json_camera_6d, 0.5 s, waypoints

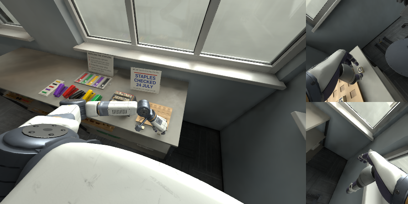R 548 204 310, 0 60 80, 38 -74 56, 96, tips 15 -12 123, 21 106 124, 4 106 125, -13 107 122, -28 104 102. L 40 193 657, -1 60 80, -92 -32 23, 16, tips 15 -25 124, 15 -68 126, 6 -44 74, -10 -41 66, -22 -39 59. Base. Head 22 53. Camera 675, 0 -60 -80
{"right": {"position": [0.548, 0.204, 0.310], "rotation": [-0.927, -0.301, 0.226, 0.376, -0.741, 0.557], "gripper": 0.096, "thumb": [0.015, -0.012, 0.123], "index": [0.021, 0.106, 0.124], "middle": [0.004, 0.106, 0.125], "ring": [-0.013, 0.107, 0.122], "little": [-0.028, 0.104, 0.102]}, "left": {"position": [0.040, 0.193, 0.657], "rotation": [-0.396, 0.733, -0.553, -0.918, -0.320, 0.234], "gripper": 0.016, "thumb": [0.015, -0.025, 0.124], "index": [0.015, -0.068, 0.126], "middle": [0.006, -0.044, 0.074], "ring": [-0.010, -0.041, 0.066], "little": [-0.022, -0.039, 0.059]}, "base": [0.000, 0.000, 0.000], "head": [0.386, 0.926]}

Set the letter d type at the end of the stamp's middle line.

{"right": {"position": [0.548, 0.204, 0.310], "rotation": [-0.927, -0.301, 0.226, 0.376, -0.741, 0.557], "gripper": 0.096, "thumb": [0.015, -0.012, 0.123], "index": [0.021, 0.106, 0.124], "middle": [0.004, 0.106, 0.125], "ring": [-0.013, 0.107, 0.122], "little": [-0.028, 0.104, 0.102]}, "left": {"position": [0.040, 0.201, 0.667], "rotation": [-0.390, 0.736, -0.553, -0.921, -0.315, 0.231], "gripper": 0.011, "thumb": [0.015, -0.030, 0.124], "index": [0.015, -0.063, 0.126], "middle": [0.006, -0.044, 0.074], "ring": [-0.010, -0.041, 0.065], "little": [-0.021, -0.039, 0.059]}, "base": [0.000, 0.000, 0.000], "head": [0.386, 0.926]}
